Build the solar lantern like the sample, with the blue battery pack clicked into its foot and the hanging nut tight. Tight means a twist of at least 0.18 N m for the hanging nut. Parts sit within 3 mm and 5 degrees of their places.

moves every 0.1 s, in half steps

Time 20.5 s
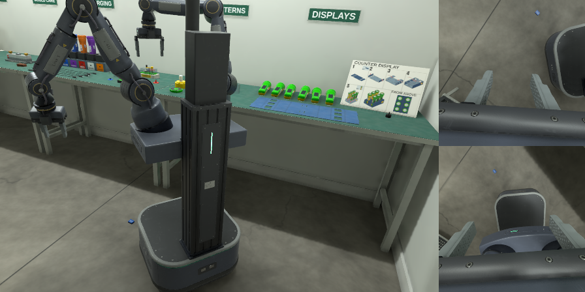C524 R417547619500600500587500549110e495490612 L344615511495597525598500518056e389493511

R502542499e500542500 L502542499e498544500
R502542500e500544500 L502542500e500544500
R504542501e500544500 L502540500e502544500
R504544499e500546500 L502542499e500544500
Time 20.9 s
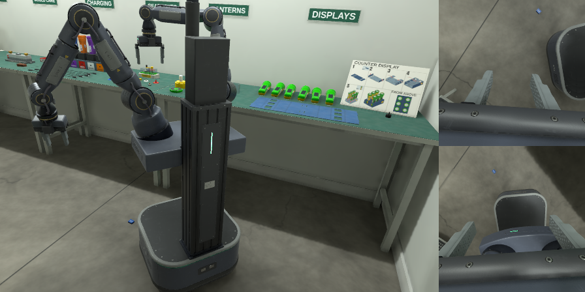C524 R417556619500600500587500549110e495499612 L344624511495597525598500518056e389502511

R502540499e500544500 L502540499e500544500
R502542499e498544500 L502542500e500544500
R502540499e498544500 L502540500e500544500
R502544500e500544500 L502544500e498544500
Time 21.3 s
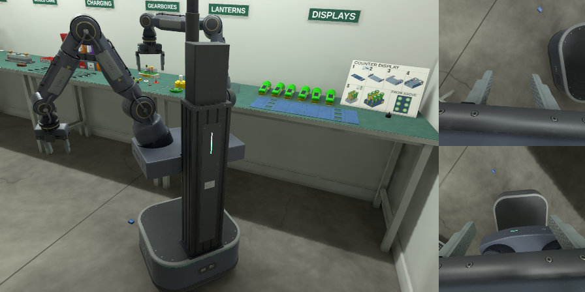C524 R417563618500600500587500549110e495508612 L344631511495597525598500518056e389510511

R502544500e500544500 L502544499e498546500
R502544500e500544500 L502542500e500544500
R502540499e500544500 L502538499e502542500
R502540499e500544500 L502540499e502544500
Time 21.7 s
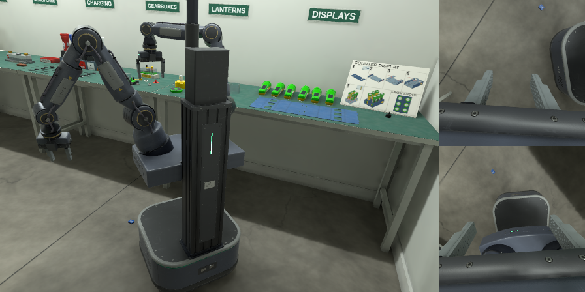C524 R417573619500600500587500549110e495517612 L344641511495597525598500518056e389520511

R502542499e500544500 L500542500e498544500
R502542499e500544500 L500542500e498544500
R502544500e500544500 L502544500e498544500
R504542501e500542500 L502540499e500542500
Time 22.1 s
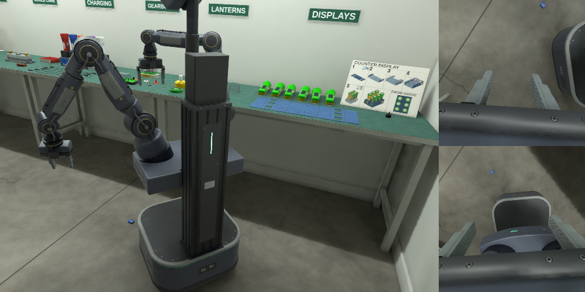C524 R417583619500600500587500549110e495526612 L344651511495597525598500518056e389529511

R504540501e500542500 L502540500e500542500
R502540499e500542500 L502540499e500542500
R502542499e500542500 L502542500e498544500
R502540499e498542500 L502540500e500542500
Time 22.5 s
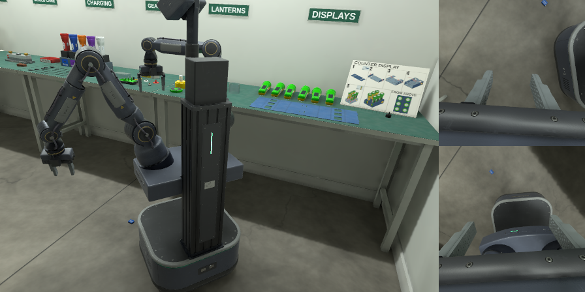C524 R417591619500600500587500549110e495534612 L344660511495597525598500518056e389537511

R502540500e500544500 L500540500e502542500
R502540500e498544500 L502540499e502542500
R502544500e500546500 L502544499e500546500
R502546499e500546500 L502544500e498546500
